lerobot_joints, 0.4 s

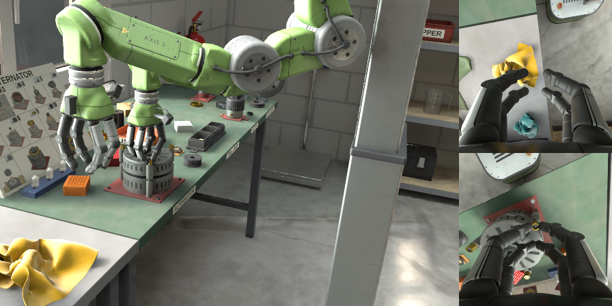R joints -34 10 21 72 134 129 97, 457 56 116, 0 0 -100, 34 94 0, 7, tips 18 -11 146, 18 12 146, -18 6 145, -18 -5 146. L joints 34 -32 92 47 52 -138 9, 394 412 240, 0 0 -100, -99 17 0, 23, tips 18 20 147, 18 -20 147, -18 -19 147, -18 19 147. Torso joints 781. Base. Camera -107 1170 614, 27 -90 -36, -95 -31 8
{"right_j1.pos": -34.0, "right_j2.pos": 9.7, "right_j3.pos": 21.0, "right_j4.pos": 72.3, "right_j5.pos": 133.5, "right_j6.pos": 128.9, "right_j7.pos": 97.3, "right_grip.pos": 6, "right_thumb_x.pos": 18.3, "right_thumb_y.pos": -11.3, "right_thumb_z.pos": 146.4, "right_index_x.pos": 18.4, "right_index_y.pos": 12.1, "right_index_z.pos": 146.0, "right_middle_x.pos": -18.4, "right_middle_y.pos": 5.5, "right_middle_z.pos": 145.5, "right_ring_x.pos": -18.4, "right_ring_y.pos": -5.0, "right_ring_z.pos": 145.6, "left_j1.pos": 34.2, "left_j2.pos": -31.7, "left_j3.pos": 92.3, "left_j4.pos": 47.4, "left_j5.pos": 52.5, "left_j6.pos": -138.3, "left_j7.pos": 8.6, "left_grip.pos": 18, "left_thumb_x.pos": 18.3, "left_thumb_y.pos": 19.6, "left_thumb_z.pos": 146.9, "left_index_x.pos": 18.4, "left_index_y.pos": -19.5, "left_index_z.pos": 146.7, "left_middle_x.pos": -18.4, "left_middle_y.pos": -19.3, "left_middle_z.pos": 146.6, "left_ring_x.pos": -18.4, "left_ring_y.pos": 19.3, "left_ring_z.pos": 146.5, "t1.pos": 780.9, "forward.pos": 0.0, "left.pos": 0.0, "turn_left.pos": 0.0}

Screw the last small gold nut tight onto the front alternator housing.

{"right_j1.pos": -33.7, "right_j2.pos": 8.8, "right_j3.pos": 17.7, "right_j4.pos": 78.0, "right_j5.pos": 131.5, "right_j6.pos": 131.9, "right_j7.pos": 141.0, "right_grip.pos": 0, "right_thumb_x.pos": 18.6, "right_thumb_y.pos": 1.9, "right_thumb_z.pos": 140.5, "right_index_x.pos": 18.4, "right_index_y.pos": -6.8, "right_index_z.pos": 137.4, "right_middle_x.pos": -18.4, "right_middle_y.pos": -12.1, "right_middle_z.pos": 136.7, "right_ring_x.pos": -18.4, "right_ring_y.pos": 12.6, "right_ring_z.pos": 135.9, "left_j1.pos": 34.3, "left_j2.pos": -31.7, "left_j3.pos": 92.3, "left_j4.pos": 47.4, "left_j5.pos": 52.5, "left_j6.pos": -138.3, "left_j7.pos": 8.6, "left_grip.pos": 19, "left_thumb_x.pos": 18.3, "left_thumb_y.pos": 19.6, "left_thumb_z.pos": 146.5, "left_index_x.pos": 18.4, "left_index_y.pos": -19.4, "left_index_z.pos": 146.7, "left_middle_x.pos": -18.4, "left_middle_y.pos": -19.4, "left_middle_z.pos": 146.5, "left_ring_x.pos": -18.4, "left_ring_y.pos": 19.4, "left_ring_z.pos": 146.4, "t1.pos": 780.9, "forward.pos": -0.1, "left.pos": 0.0, "turn_left.pos": 0.0}
